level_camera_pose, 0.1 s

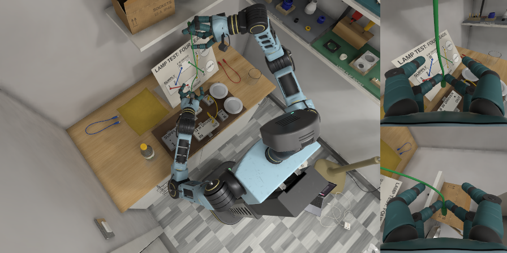R 4 602 570, -94 35 4, -35 -94 -7, 66, tips 19 -41 131, 19 41 131, -19 9 127, -19 -9 127. L 10 933 542, 11 27 96, 98 14 -15, 67, tips 19 41 131, 19 -42 131, -19 -9 127, -19 9 126. Base. Camera 1260, 0 94 35, 100 0 0
R501651393406535504465406493066t500500500i500500500m500500500r500500500 L503733385511527596598514485067t500500500i500500500m500500500r500500500 B500500500

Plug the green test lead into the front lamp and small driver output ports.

R503653393407536502464407495067m500487492r500513493 L502733385511524596598511486067t500500499m500514493r500487493
